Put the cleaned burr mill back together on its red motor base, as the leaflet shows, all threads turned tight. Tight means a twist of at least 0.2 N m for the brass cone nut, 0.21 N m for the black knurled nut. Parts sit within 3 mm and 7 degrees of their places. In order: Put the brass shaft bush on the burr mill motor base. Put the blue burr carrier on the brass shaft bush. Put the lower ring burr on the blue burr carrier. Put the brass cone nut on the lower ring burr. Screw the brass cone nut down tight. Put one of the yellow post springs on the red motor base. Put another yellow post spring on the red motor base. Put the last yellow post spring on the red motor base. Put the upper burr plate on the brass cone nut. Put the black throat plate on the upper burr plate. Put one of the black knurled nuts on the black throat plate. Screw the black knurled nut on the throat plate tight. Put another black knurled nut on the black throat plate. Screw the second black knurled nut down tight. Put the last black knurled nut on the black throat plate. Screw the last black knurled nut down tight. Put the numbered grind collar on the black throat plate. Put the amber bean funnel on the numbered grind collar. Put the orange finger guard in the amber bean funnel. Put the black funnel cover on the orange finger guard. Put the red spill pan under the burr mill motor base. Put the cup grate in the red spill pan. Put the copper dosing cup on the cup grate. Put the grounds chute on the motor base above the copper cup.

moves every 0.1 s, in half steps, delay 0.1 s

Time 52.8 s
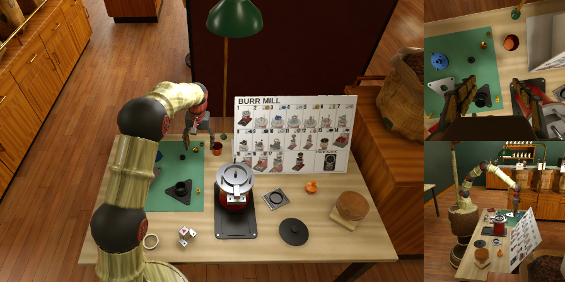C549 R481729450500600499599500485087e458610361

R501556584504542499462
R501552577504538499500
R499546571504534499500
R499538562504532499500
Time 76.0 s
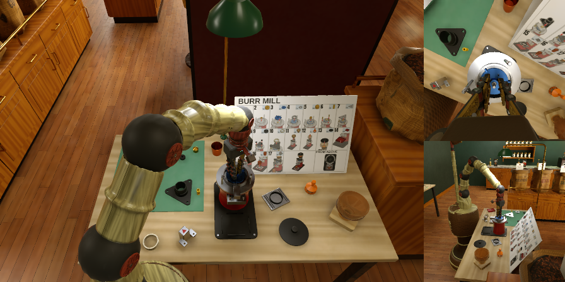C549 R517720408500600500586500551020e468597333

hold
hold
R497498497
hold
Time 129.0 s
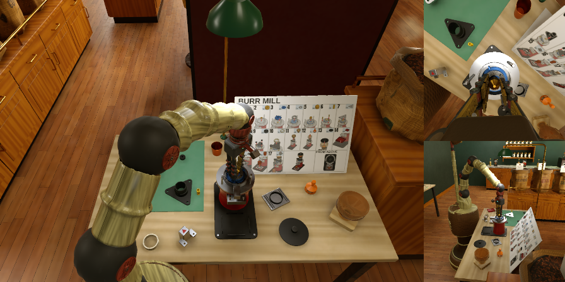C549 R517717408500600500581500559026e467596331

R498498494500610500500
R498498494500610500500
R498498494498612501500
R496498493498612501500
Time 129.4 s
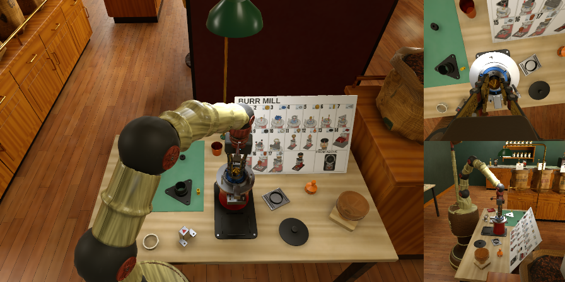C549 R517717408500600501600500492026e467596331

R495498494498610501500
R496498495500610500500
R496498495500610500500
R496498495498610501500
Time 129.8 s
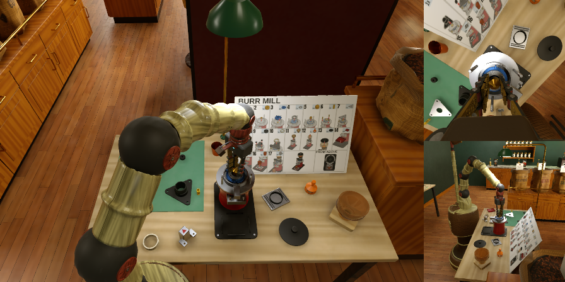C549 R518717407500600501554501416025e467596331

R496498495498610501500
R495498497498610501500
R495496497500610500500
R495496497500610500500
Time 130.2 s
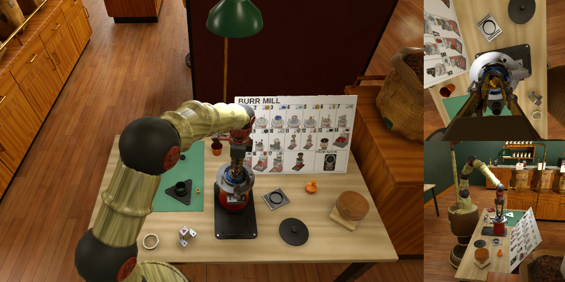C549 R518717407500600501477500403025e467596331

R495496497498610501500
R497496497498612501500
R497496497498612501500
R499496496500482500500
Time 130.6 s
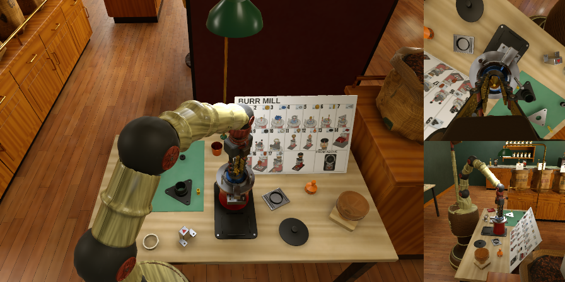C549 R517717407500600501414500449026e467596331

hold
hold
hold
hold
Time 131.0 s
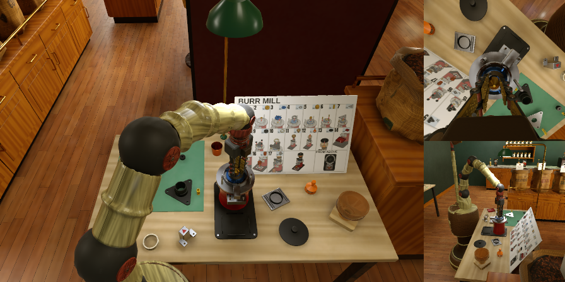C549 R517717407499600501424500436025e467596331

R499496498500500500500
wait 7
R500496497500500500510
hold
hold
hold
hold
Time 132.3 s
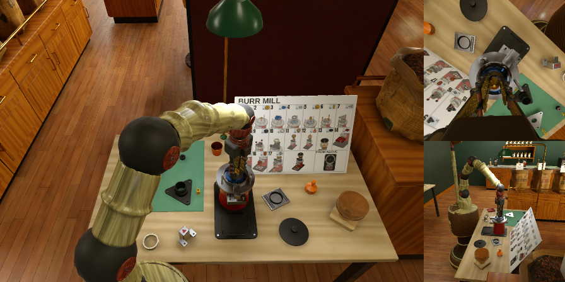C549 R517717407500600500424500435025e467596331

hold
hold
hold
R497482500502498499500
R497464500502496499500
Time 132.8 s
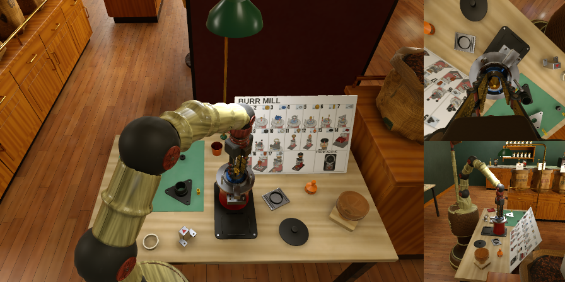C549 R518717407500600500424500435035e467596331

R494446499
R490442498501496502497
R479452496501488502500
R465472495500480500500
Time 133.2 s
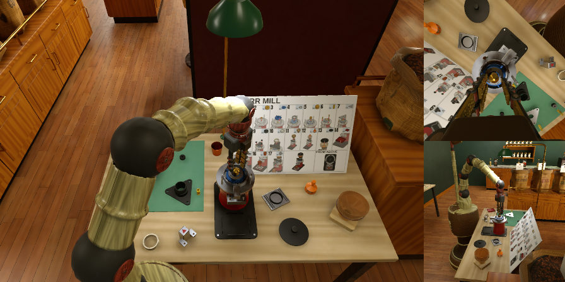C549 R517709408500600501425501434035e465594328

R447484495499472498500
R431492494500464500500
R420500493500456500500
R411510492498450501500
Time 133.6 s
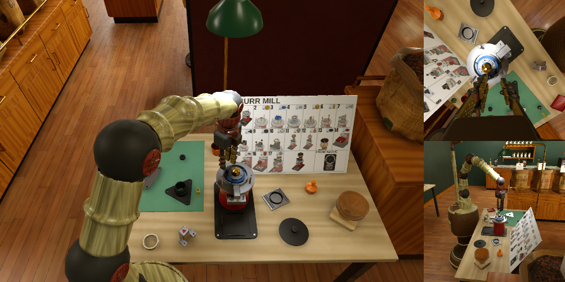C549 R506704407500600501440501420032e459591324

R403522492500446503500
R400532491500444503500
R398538493501444502500
R398538493501444502500
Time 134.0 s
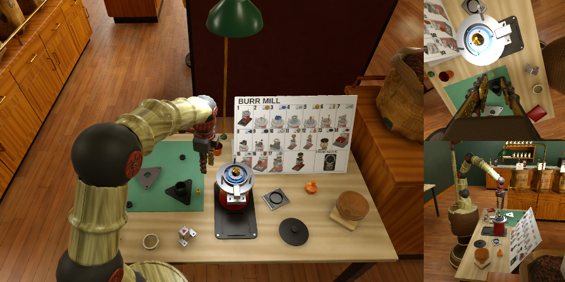C549 R489708406500600501470501405032e452590321

R398538493501444502500
R398538493500444503500
R398538493500444503500
R398538493500444503500
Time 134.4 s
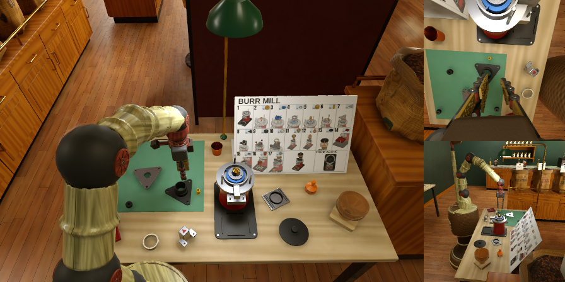C549 R464718405500600500516500401032e447590320

R399538490501444502500
R398538493501444502500
R398538493500444503500
R398540493500444503500
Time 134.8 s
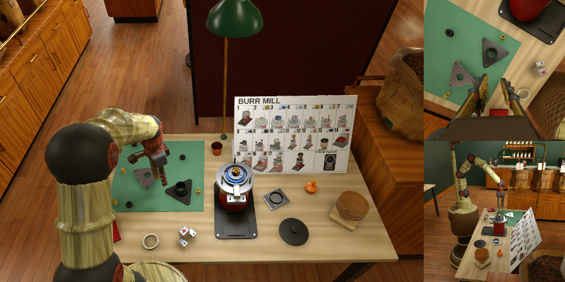C549 R446726404500600500550500414032e441592323

R400540494500444503500
R398538493500444503500
R401538493500446503500
R408534495503450503500
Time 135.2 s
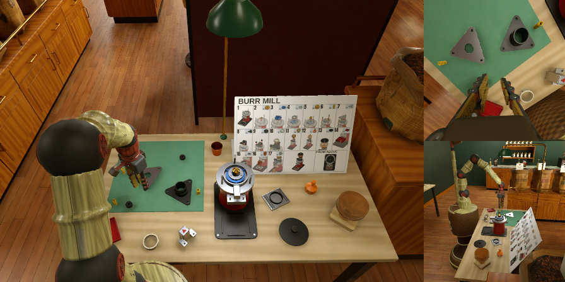C549 R421736403500600499584499446032e434595329

R418532495503454503500
R428528494500458503500
R438524497500464503500
R446520497500470503500
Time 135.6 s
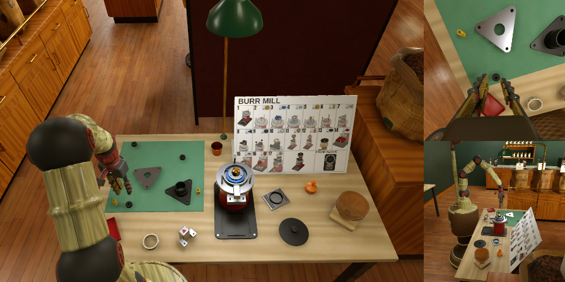C549 R403743402501600500597499477032e426598334

R456516497500476503500
R466512497500482503500
R476506499501486502500
R484504500501490502500
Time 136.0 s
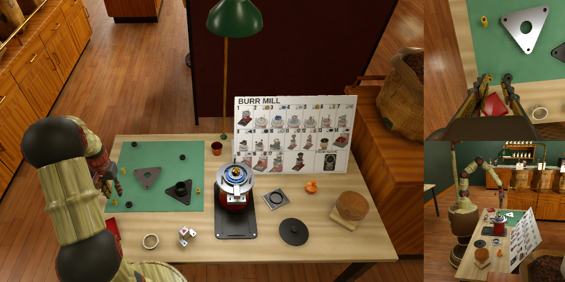C549 R393747402500600499600500496032e421601337

R492500499501494502500
R496500498
R499498498
hold
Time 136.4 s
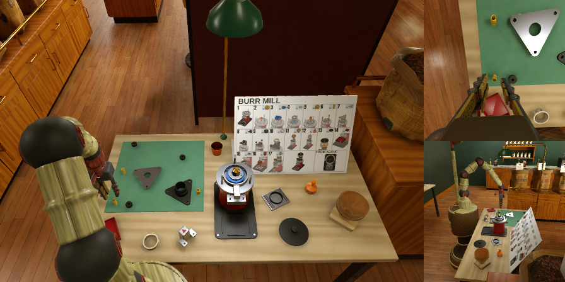C549 R390748402500600500600500501032e420602337

hold
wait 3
R506498501
hold
hold
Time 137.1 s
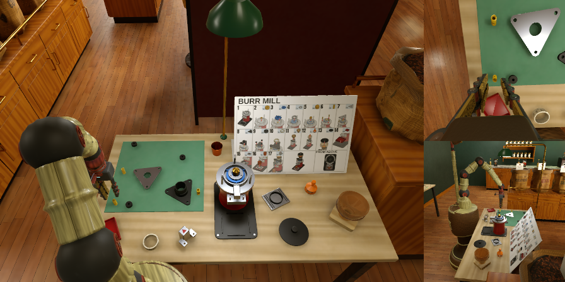C549 R390748402500600500600500501032e420602337

hold
R501508494
R500518490
R500530490
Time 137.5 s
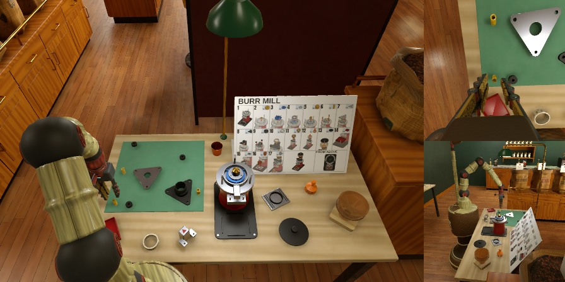C549 R390750401500600500600500501032e420602338

R501534494
R502530496
R502520499
R502510499
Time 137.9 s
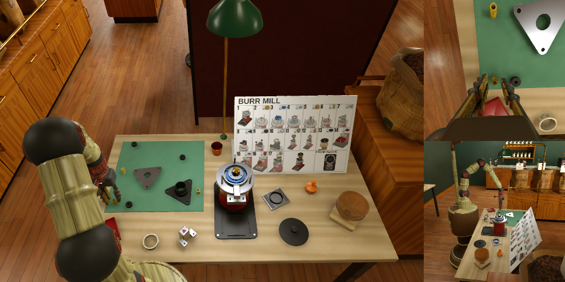C549 R390757400500600500600500501032e418605341

R503504497
hold
hold
R502498499500500500468
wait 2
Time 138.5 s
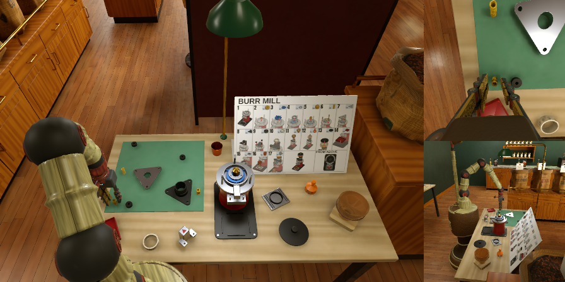C549 R390758400500600500600500501032e417606342

hold
hold
hold
hold
